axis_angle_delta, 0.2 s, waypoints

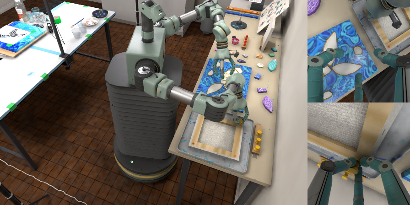R 561 -199 47, 28 -32 -90, 48 86 -16, 10, tips 0 -15 146, 10 5 146, -12 6 146. L 459 17 190, 22 -41 -88, -24 -90 36, 70, tips 0 43 147, 37 -22 147, -37 -22 147. Base. Camera 213 -1077 1074, -10 68 -73, 99 14 0

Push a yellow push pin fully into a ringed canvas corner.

right position: 0.0 0.1 -0.2; gripper: 0.0; thumb: -0.1 1.1 -0.5; index: -0.3 -0.2 -0.1; middle: 1.2 -1.2 -0.9
left position: 0.0 0.0 0.0; gripper: 7.0; thumb: 0.0 0.1 0.0; index: 0.0 0.0 0.0; middle: 0.0 0.0 0.0
